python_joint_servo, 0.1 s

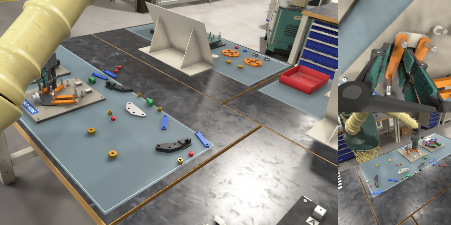R joints 124 9 45 98 -54 -53 61, 728 58 38, 0 0 -100, 1 -100 0, 26. Torso joints 561. Base. Camera -188 -677 648, 82 19 -54, 28 -95 9
arm.servo_j([2.164, 0.163, 0.781, 1.703, -0.936, -0.933, 1.069])
arm.gripper.move(0.026)
torso.move(0.561)
base.move(0.000, 0.000, 0.000)

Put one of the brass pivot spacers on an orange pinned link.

arm.servo_j([2.171, 0.166, 0.784, 1.703, -0.930, -0.939, 1.065])
